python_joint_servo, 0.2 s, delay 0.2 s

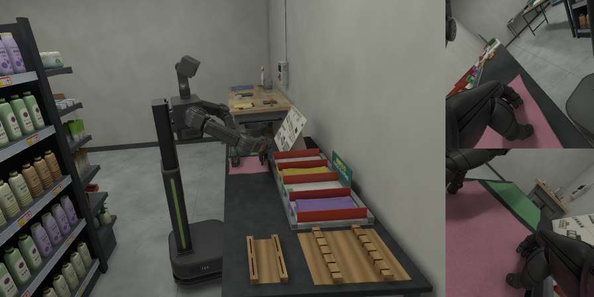R joints 60 44 -89 96 87 -38 -33, 475 -88 10, 1 3 -100, 24 97 3, 40, tips 12 13 104, 18 65 105, 3 66 105, -11 66 102, -23 68 92. L joints 67 28 -108 115 68 -36 -15, 297 -43 10, -1 -3 -100, 24 97 -3, 40, tips 13 -13 104, 17 -66 105, 3 -66 105, -11 -66 102, -23 -68 92. Torso joints 744. Base. Camera -75 -1665 782, 17 91 -37, 97 -22 -10
right.servo_j([1.054, 0.761, -1.551, 1.667, 1.516, -0.666, -0.575])
right.gripper.move(0.040)
right.move_thumb(0.012, 0.013, 0.104)
right.move_index(0.018, 0.065, 0.105)
right.move_middle(0.003, 0.066, 0.105)
right.move_ring(-0.011, 0.066, 0.102)
right.move_little(-0.023, 0.068, 0.092)
left.servo_j([1.174, 0.489, -1.893, 2.002, 1.182, -0.628, -0.257])
left.gripper.move(0.040)
left.move_thumb(0.013, -0.013, 0.104)
left.move_index(0.017, -0.066, 0.105)
left.move_middle(0.003, -0.066, 0.105)
left.move_ring(-0.011, -0.066, 0.102)
left.move_little(-0.023, -0.068, 0.092)
torso.move(0.744)
base.move(0.000, 0.000, 0.000)

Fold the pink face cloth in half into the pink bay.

right.servo_j([1.051, 0.755, -1.551, 1.657, 1.521, -0.664, -0.584])
right.gripper.move(0.019)
right.move_thumb(0.012, 0.017, 0.104)
right.move_index(0.018, 0.058, 0.105)
right.move_middle(0.003, 0.058, 0.105)
right.move_ring(-0.011, 0.057, 0.102)
right.move_little(-0.023, 0.060, 0.092)
left.servo_j([1.173, 0.487, -1.894, 1.992, 1.189, -0.624, -0.266])
left.gripper.move(0.019)
left.move_thumb(0.013, -0.018, 0.104)
left.move_index(0.017, -0.058, 0.105)
left.move_middle(0.003, -0.059, 0.105)
left.move_ring(-0.011, -0.058, 0.102)
left.move_little(-0.023, -0.063, 0.092)
